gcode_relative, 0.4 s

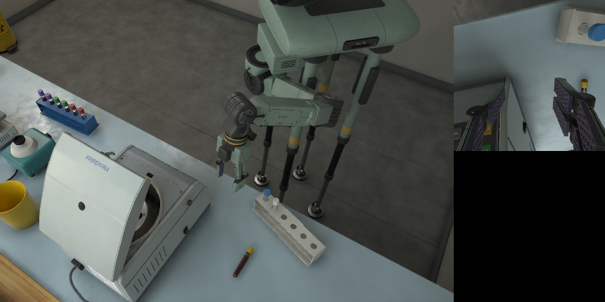R 463 463 150, 15 18 -97, -55 83 7, 63. Camera 594 1041 1058, -13 -59 -79, -98 22 -1

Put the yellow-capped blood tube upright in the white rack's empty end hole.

G91 G1 X-11.6 Y91.5 Z-18.4 A-0.2 B-3.0 C8.6 S63.0
